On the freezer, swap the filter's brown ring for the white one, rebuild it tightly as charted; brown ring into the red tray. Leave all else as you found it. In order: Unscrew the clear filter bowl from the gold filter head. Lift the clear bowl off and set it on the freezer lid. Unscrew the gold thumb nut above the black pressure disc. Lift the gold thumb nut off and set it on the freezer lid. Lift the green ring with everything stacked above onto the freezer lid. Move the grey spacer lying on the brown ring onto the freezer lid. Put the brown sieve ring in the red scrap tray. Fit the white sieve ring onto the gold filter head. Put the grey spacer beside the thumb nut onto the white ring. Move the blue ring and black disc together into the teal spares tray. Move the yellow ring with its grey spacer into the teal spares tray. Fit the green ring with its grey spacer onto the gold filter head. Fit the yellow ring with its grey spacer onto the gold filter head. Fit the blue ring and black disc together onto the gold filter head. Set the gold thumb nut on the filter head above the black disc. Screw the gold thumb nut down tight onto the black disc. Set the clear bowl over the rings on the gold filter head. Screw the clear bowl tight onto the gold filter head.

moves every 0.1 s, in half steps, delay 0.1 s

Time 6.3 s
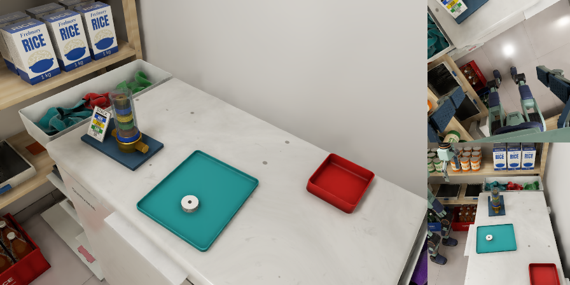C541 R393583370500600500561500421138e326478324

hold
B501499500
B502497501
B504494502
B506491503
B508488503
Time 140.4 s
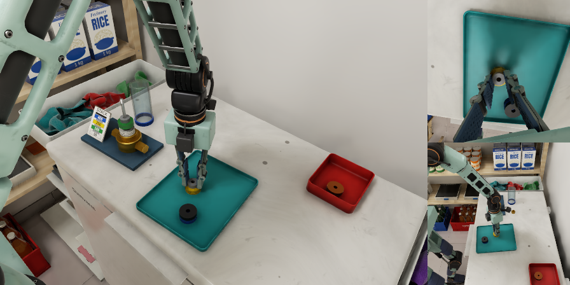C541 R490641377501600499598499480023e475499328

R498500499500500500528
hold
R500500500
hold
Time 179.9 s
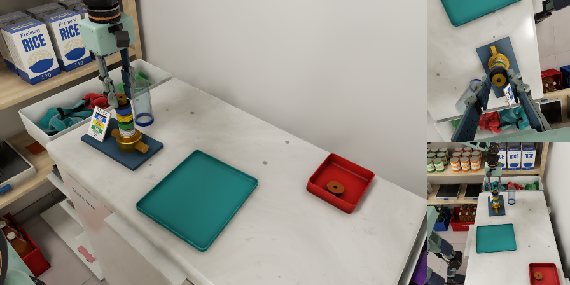C541 R445606412501600499441500419036e439495335

R500500500498388499500
R500500500498382499500
R500500500499382502500
R500500500499384502500
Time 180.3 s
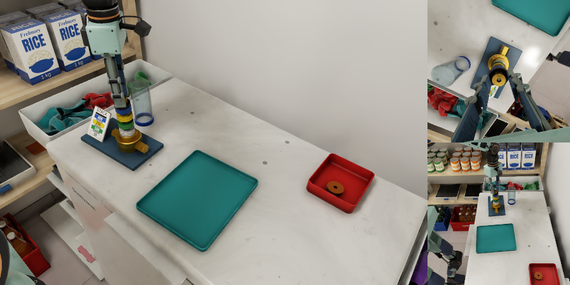C541 R445606412501600499521499402036e443495335

R500500500498384499500
R500500500498380499500
R500500500499382502500
R502500501499384502500e537506500
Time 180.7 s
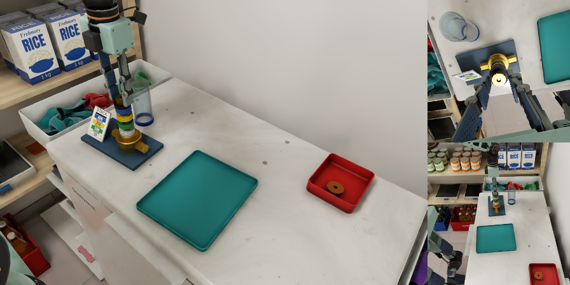C541 R444606412501600499589499454036e449495334

R500500500498384499500
R500500500498384499500
R500500500498382501500
R500500500499382502500
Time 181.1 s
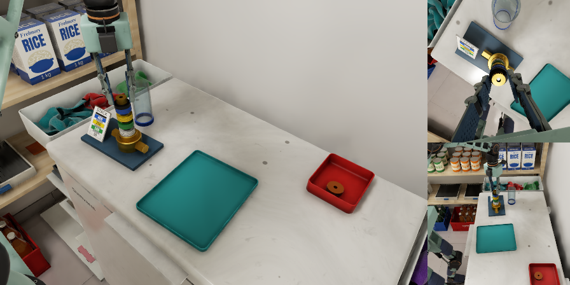C541 R444606412501600499593499537036e456496334

R500500500499382502500
R500500500498382499500
R500500500498384499500
R500502500500382500500e539516503
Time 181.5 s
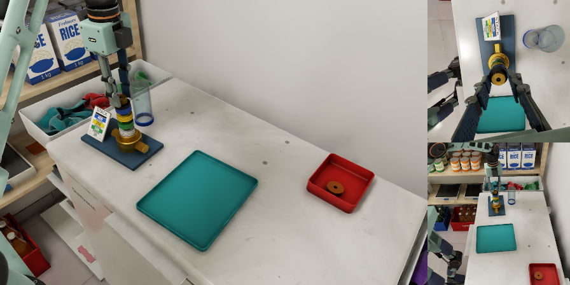C541 R444606412501600499529501596036e463499335

R500500500499384502500
R501500498498384501500
R500500500498382499500
R500500500500390500464
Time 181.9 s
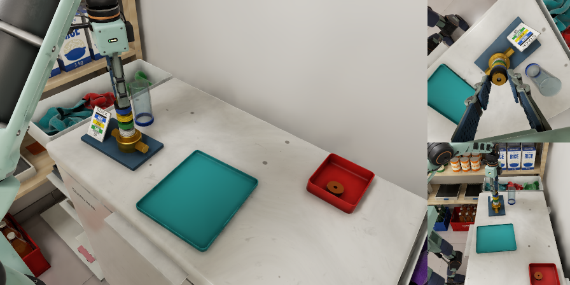C541 R444606412501600499445501584036e471502335

R500502500500432500500
R500502500500476500500
hold
hold
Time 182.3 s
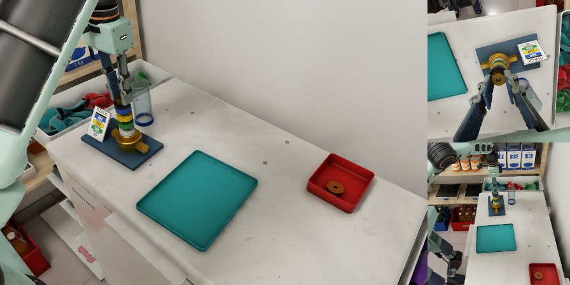C541 R444606412501600500416501554024e475505336

hold
hold
hold
R501500498500546500500
R501500498500592500500
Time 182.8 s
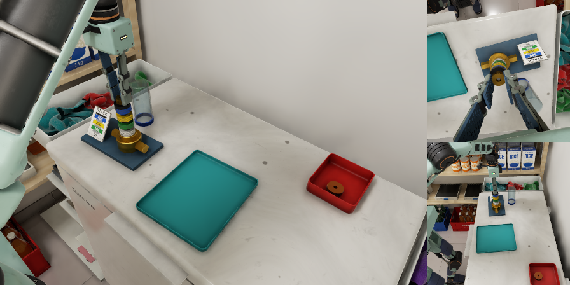C541 R444606412501600500416501554023e475505336

R500500500500610500500
R500500500502612501500
R500500500502612499500
R500500500502612499500
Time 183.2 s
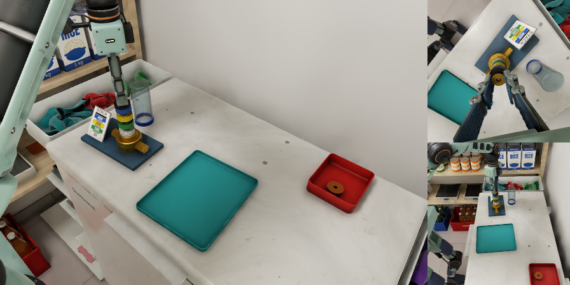C541 R444606412500600499475501597023e468501335

R500500500502610499500e474488497
R500500500502612499500
R500500500502612499500
R500500500502612499500
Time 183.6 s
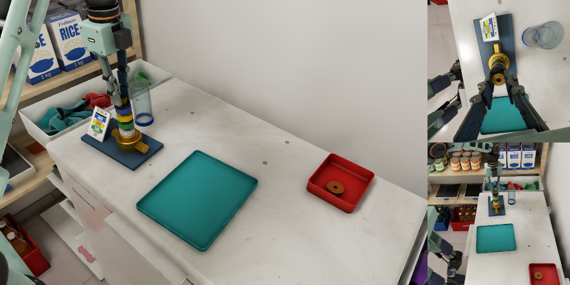C541 R444606412500600499555501584023e462499335

R498500499502612499500
R498500499502610499500
R498500499501612498500
R498500499501612498500
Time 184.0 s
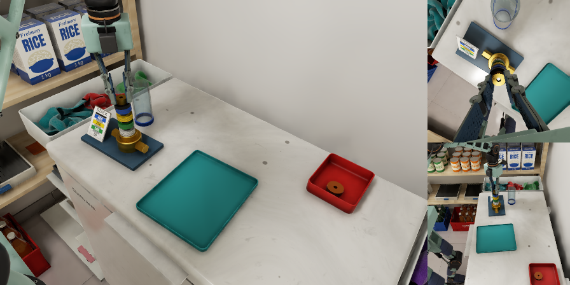C541 R444606412500600499599500516023e456496334

R498500499501612498500
R498500499501612498500
R498500499501610498500
R498500499501612498500
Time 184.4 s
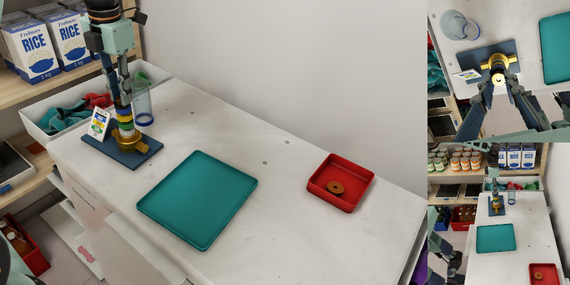C541 R444606412500600499578500438023e449495334

R498500499501612498500
R498500499501610498500
R498500499501612498500
R498500499501604498500
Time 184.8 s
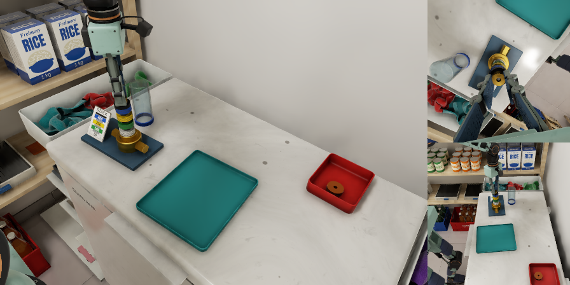C541 R444606412500600500506499400023e443494335

R498500499501576498500
R498500499500546500500
R498500499500528500500
R498500499500526500500
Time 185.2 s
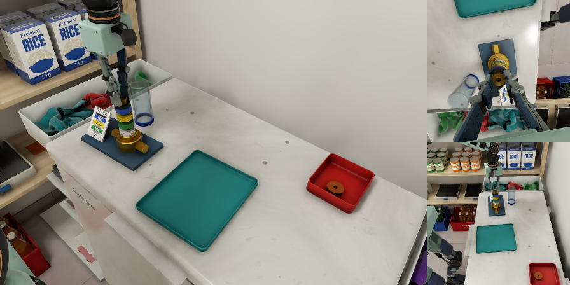C541 R444606412500600499451500413023e439495335

R498500499500528500500
R498500499500526500500
R498500499500520500500
R500500500500494500500
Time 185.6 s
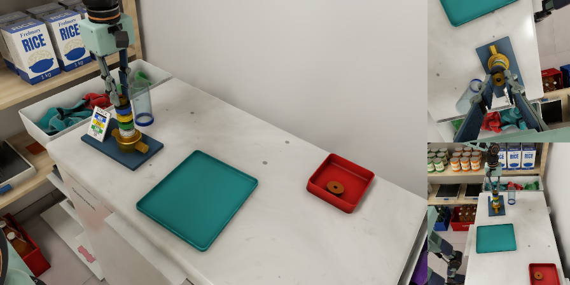C541 R444606412501600499435500424023e438495335

hold
hold
hold
hold
R500500500500496500514
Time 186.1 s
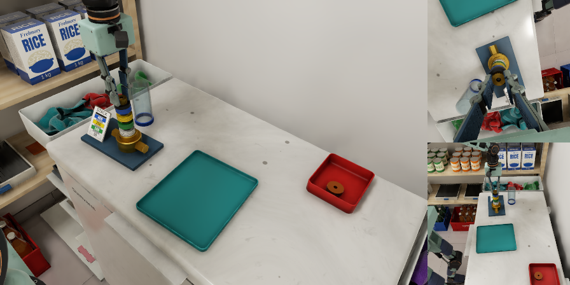C541 R444606412501600499436500423023e438495335

hold
R500500500500498500500
hold
hold
